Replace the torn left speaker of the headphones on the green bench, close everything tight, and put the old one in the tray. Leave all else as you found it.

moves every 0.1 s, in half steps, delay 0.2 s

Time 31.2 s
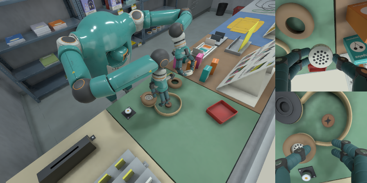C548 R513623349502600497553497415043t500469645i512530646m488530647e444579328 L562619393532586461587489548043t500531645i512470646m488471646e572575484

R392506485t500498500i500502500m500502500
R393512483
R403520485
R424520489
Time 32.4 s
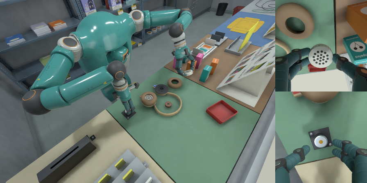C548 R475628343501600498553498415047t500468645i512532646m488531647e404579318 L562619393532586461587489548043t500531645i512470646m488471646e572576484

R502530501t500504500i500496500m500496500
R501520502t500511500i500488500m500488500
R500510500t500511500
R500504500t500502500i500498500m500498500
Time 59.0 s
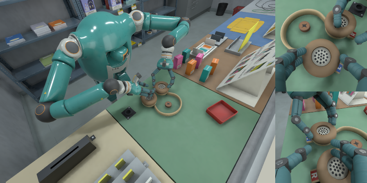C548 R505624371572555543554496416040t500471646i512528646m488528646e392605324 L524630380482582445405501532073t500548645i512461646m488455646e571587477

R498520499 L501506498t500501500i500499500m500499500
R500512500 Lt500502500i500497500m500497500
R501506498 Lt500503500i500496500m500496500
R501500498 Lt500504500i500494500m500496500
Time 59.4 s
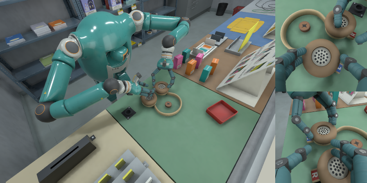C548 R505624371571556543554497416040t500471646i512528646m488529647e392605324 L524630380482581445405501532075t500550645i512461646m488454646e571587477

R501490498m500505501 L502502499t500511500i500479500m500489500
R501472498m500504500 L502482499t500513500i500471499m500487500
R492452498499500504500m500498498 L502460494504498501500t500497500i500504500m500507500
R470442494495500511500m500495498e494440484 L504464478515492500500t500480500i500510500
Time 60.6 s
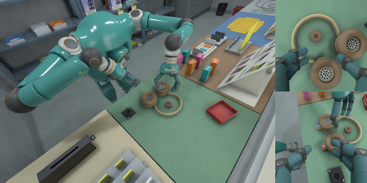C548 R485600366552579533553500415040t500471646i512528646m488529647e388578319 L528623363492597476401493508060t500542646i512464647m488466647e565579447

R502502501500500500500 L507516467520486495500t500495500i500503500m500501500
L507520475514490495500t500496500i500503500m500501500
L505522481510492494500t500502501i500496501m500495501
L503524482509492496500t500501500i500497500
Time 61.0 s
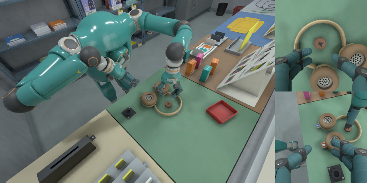C548 R484600365552579533553500415040t500471646i512528646m488529647e387577319 L529625355497600493400497495042t500531645i512472646m488472646e556575430

R500500500 L502524486507494498500
L500516492504496499500
hold
hold
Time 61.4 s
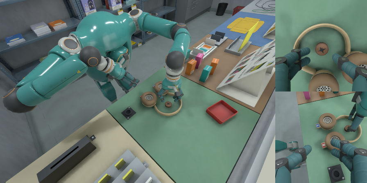C548 R484600366552579533553500415040t500471646i512528646m488529647e387577319 L530629352500600499400500490047t500533646i512469647m488469647e551576424

hold
hold
hold
L499500502
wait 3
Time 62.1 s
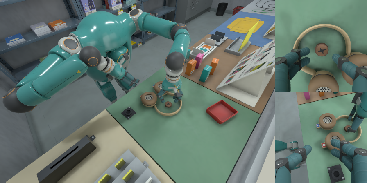C548 R484600366552579533553500415040t500471646i512528646m488529647e387577319 L530630352500600500401500489047t500533645i512469647m488469647e550576424

L499518498
L497536495
L497538495
L497528495t500496500i500504500m500504500
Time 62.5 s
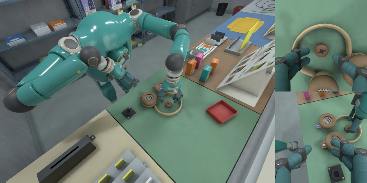C548 R484600366552579533553500415040t500471646i512528646m488529647e387577319 L529632351500600500401500489047t500533645i512469647m488469647e550577423

L499520498t500488500i500512500m500512500
L500512500t500488500i500512500
Lt500495499i500504499m500504499
Lt500490496i500508497m500508497
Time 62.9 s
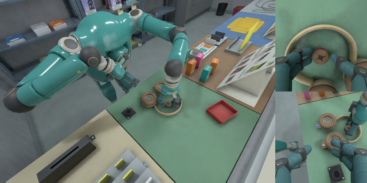C548 R484600366552579533553500415040t500471646i512528646m488529647e387577319 L529638351500600500401500489033t500525646i512475647m488476647e549580423

Lt500482493i500513495m500514495
Lt500482493i500513496m500515495
Li500514496
hold
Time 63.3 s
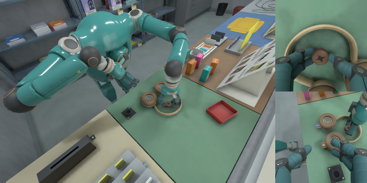C548 R484600366552579533553500415040t500471646i512528646m488529647e387577319 L529638351500600500401500489027t500522645i512478646m488478646e549581423

L500498500
L501488498t500483494
L504474499499498498500
L515454498493494494500
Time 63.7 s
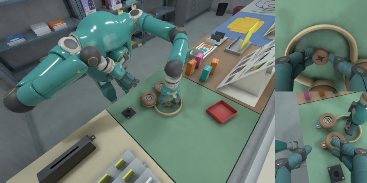C548 R484600366552579533553500415040t500471646i512528646m488529647e387577319 L529638351500600500401500489027t500522645i512479646m488478646e549581423

L530440495488488489500
L551446493479480484500
L568466491474474481500
L577484489470474480500
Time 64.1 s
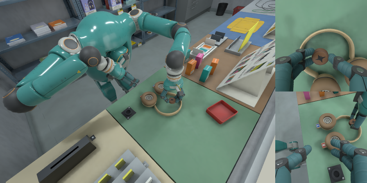C548 R484600366552579533553500415040t500471646i512528646m488529647e387577319 L534627350506600494402505483027t500522645i512479646m488478646e551575424

L580494488470474482500
L580498488467474483500
L580498488467474483500
L580498488465474485500
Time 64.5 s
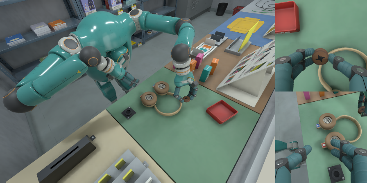C548 R484600366552579533553500415040t500471646i512528646m488529647e387577319 L551624347523594475408512462027t500522645i512479646m488478646e558573432

L580498488462476486500
L582500488462478486500
L577498489464478489500
L567498490467482491500
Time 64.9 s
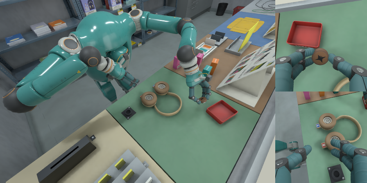C548 R484600366552579533553500415040t500471646i512528646m488529647e387577319 L569623344540581457419509442027t500522645i512479646m488478646e563576441

L552498491473488493500
L528500495485492496500
hold
L500500500
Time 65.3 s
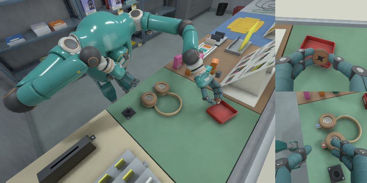C548 R484600366552579533553500415040t500471646i512528646m488529647e387577319 L582623342550568446427500432027t500522645i512479646m488478646e565581447

hold
L502502499501504498500
L515510489502516501500
L532518481502528501500
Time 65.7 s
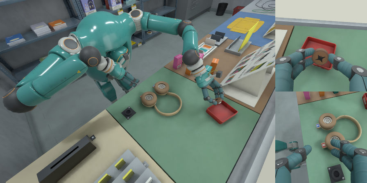C548 R484600366552579533553500415040t500471646i512528646m488529647e387577319 L583623342551567446427500432027t500522645i512479646m488478646e565581447

L541522478500536500500
L540526475498536499500
L530534481498526499500
L518542486498516499500
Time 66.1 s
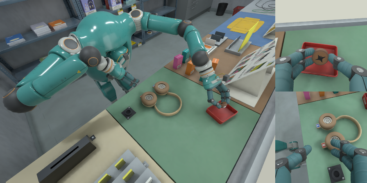C548 R484600366552579533553500415040t500471646i512528646m488529647e387577319 L589627337538568437414500449027t500522645i512479646m488478646e566582449

L508540492498508499500
L503534497t500487496i500510497m500511497
L501524498t500496499i500504499m500504499
L500510500t500501500i500499500m500499500
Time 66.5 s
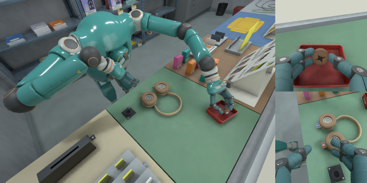C548 R484600366552579533553500415040t500471646i512528646m488529647e387577319 L593634335531567432409500458027t500522645i512479646m488478646e565586448

L500502500t500502500i500498500m500498500
Lt500502500i500497500m500497500
hold
Lm500498500
